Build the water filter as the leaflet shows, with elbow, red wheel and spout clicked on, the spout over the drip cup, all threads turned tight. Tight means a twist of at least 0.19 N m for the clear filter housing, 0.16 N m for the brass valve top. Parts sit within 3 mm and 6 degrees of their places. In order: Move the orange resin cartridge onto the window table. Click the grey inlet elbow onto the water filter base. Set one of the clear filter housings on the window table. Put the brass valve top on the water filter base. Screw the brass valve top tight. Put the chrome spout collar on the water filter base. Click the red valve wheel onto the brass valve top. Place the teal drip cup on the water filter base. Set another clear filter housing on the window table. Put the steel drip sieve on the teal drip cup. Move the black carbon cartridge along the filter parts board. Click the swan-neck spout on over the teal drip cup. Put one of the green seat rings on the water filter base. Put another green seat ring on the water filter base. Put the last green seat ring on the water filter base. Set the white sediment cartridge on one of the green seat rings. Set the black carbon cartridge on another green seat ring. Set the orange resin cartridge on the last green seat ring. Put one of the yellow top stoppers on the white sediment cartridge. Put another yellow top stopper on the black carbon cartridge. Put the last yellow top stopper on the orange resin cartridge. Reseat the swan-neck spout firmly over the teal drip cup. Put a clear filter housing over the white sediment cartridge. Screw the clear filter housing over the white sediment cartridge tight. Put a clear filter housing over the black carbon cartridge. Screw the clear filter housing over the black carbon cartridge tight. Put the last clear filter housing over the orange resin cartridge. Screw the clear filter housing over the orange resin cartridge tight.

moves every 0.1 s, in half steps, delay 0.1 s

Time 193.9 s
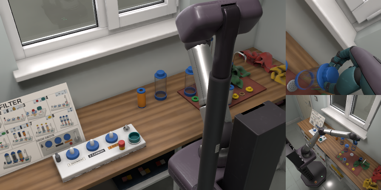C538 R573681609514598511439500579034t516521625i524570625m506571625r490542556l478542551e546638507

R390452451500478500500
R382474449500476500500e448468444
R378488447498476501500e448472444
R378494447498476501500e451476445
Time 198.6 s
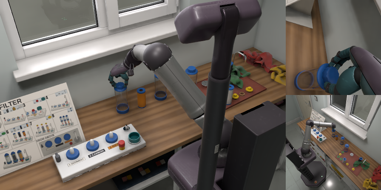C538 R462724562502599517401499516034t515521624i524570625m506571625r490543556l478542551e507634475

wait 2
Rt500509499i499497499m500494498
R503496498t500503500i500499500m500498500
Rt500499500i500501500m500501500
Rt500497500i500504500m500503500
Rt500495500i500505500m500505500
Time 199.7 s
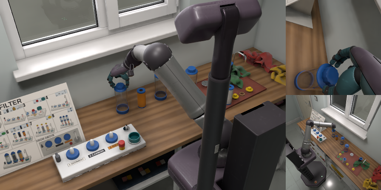C538 R462724562502599517401499516054t515512624i523580625m506581626r490541559l478540554e507634475

R502488499t500493500i500507500m500506500r500500504l500500502
R503468498r500500502
R510448501r500500502l501500502
R519432505t500498500
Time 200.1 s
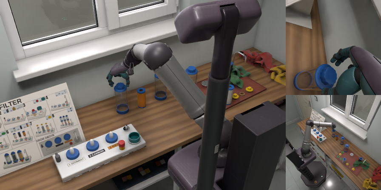C538 R462721562502599517401499516065t515507624i524587626m506586626r490541564l478540557e508634475

R540436514499504498500r500500502l500500502e517484493
R564450524497506499500l500500502e520486503
R589470533496508500500e523490517
R610484541496510500500e530492529
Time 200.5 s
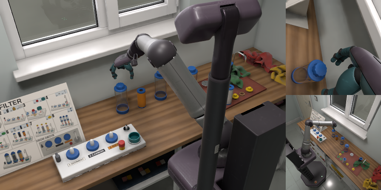C538 R469712565502599516402499518067t515506624i524588625m506587626r490541566l478540559e511630474

R622492546494512501500e532496537
R628496548494512501500e533502543
R630498549495512503500e534506548
R630498549497512502500
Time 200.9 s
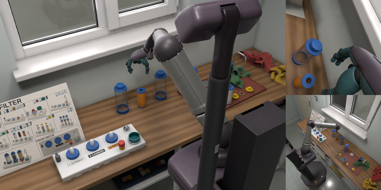C538 R489710573503599513403499525067t515506624i524588625m506587626r490541566l478540559e516629479

R629498550496512500500
R629496550496512500500
R629498550494512501500e539520558
R630498549495512503500e541524562
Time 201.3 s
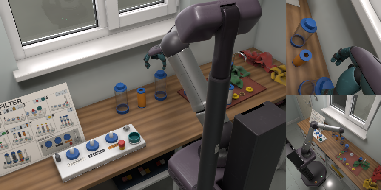C538 R511710582503599510405500532067t515506624i524588625m506587626r490541566l478540559e523631488

R629498547495512503500e544528562
R629498547494512501500e551530563
R629498547494512501500e556534563
R629498550497512502500e563538563
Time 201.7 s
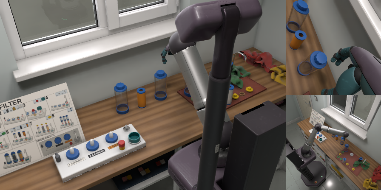C538 R533710591502600506408500539067t515506624i524588625m506587626r490541566l478540559e531635498

R629500550497512502500e567542563
R628506548497512502500e574548562
R624520545497512502500e579554563
R620538543497510502500e579564559
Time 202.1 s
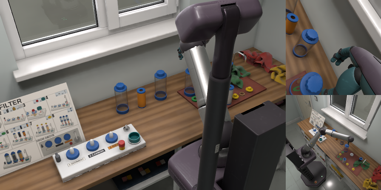C538 R555710599501600503411500545067t515506624i524588625m506587626r490541566l478540559e542642509

R609560540497510502500
R596582533497508502500
R580598529497508502500
R563604522498506501500
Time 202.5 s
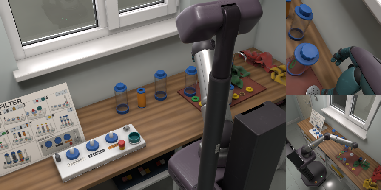C538 R573721607500600501413500550067t515506624i524588625m506587626r490541566l478540559e555653519

R546602516500506500500
R531590510
R518574504e514544517
R510554501e507534512
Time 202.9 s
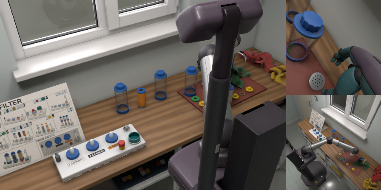C538 R581738610500600500415500552067t515506624i523588625m506587626r490541566l478540559e563664524

R504536500e501526511
R503518498500500500500
R501506497
hold
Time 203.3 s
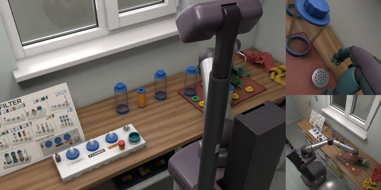C538 R582745610500600500415500552067t515506624i524588625m506587626r490541566l478540559e564669526

hold
hold
hold
R495498496
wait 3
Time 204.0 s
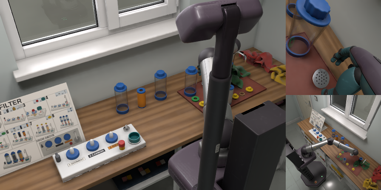C538 R582745610500600500415500553067t515506624i524588625m506587626r490541566l478540559e564669526

hold
R499508498
R497522499502500499500
R497540499
R497550499
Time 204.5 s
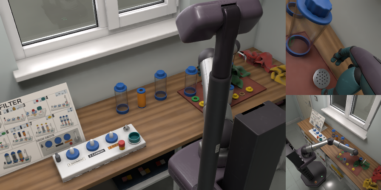C538 R581748610500600500415500553067t515506624i524588625m506587626r490541566l478540559e564670527

R499554498
R501548497
R500540496
R501530497
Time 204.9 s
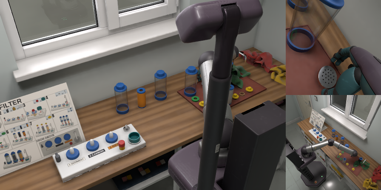C538 R581756610500600500415500553067t515506624i524588625m506587626r490541566l478540559e564674528

hold
hold
R499500498
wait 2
Rt500505500i500495500m500495500
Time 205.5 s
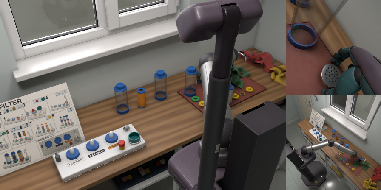C538 R581760610500600500415500553067t515506624i524588625m506587626r490541566l478540559e565676528

hold
Rm500495500
Rt500504500i500495500m500495500
Rt500504500i500495500m500494500
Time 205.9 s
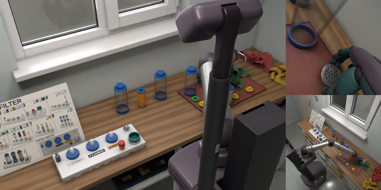C538 R581760610500600500415500553057t515510624i523583625m506582626r490541566l478540559e565676528

Rt500504500i500495500m500494500
Rt500504500i500495500m500498500
Rt500499500i500495500m500500499
Rt500502500i500499500m500497499
Rt500508500i500498500m500495499r500500498l501500499
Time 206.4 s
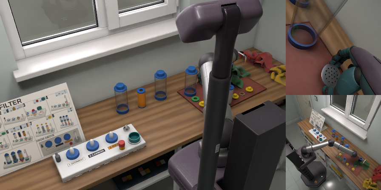C538 R581759610500600500415500553051t515512625i524577626m506578626r490541566l478540559e565676528

Rt501513499i500497499m500493499r500500497l501500497
Rt501513499i499496499
Rt501513498i499494499m500493498r500500497
Rr500500497l501500498
Rl501500498
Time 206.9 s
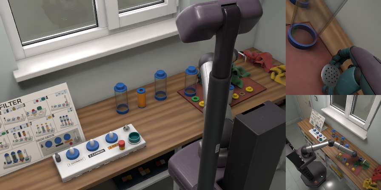C538 R581759610500600500415500553049t515513625i523577625m506577625r490540563l479540556e565676528

Rr500500497l500500498
Rm500493499l500500498
hold
R498494497r500501497l500501498
R498478497
R497458495
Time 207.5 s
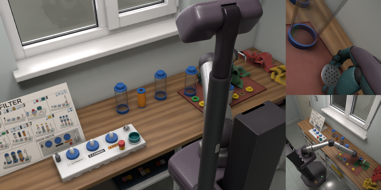C538 R581759610500600500415500553049t515513624i523577625m506577625r490540559l479540553e565676528

R496428493e485462490
R491404489t500513499r500501499l500501499e481448486
R487384484500498500500e478436480
R482374480500496500500e476430474
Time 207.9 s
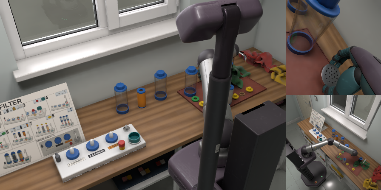C538 R581749609500600500415500553049t515513624i523577625m506577626r490541557l478541552e563670526

R480370477500496500500r499501499e476428470
R475370472500496500500e475430468
R469378465498494501500
R461390455500492500500
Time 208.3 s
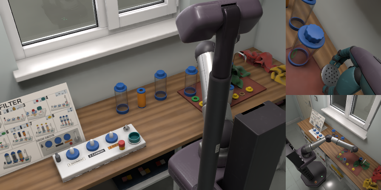C538 R577725605500600501414500551049t515513624i523577625m506577626r490543556l478542551e557654520

R446418441500490500500
R434442427500488500500
R423468415498486501500e434432439
R415484405498484501500e432436435
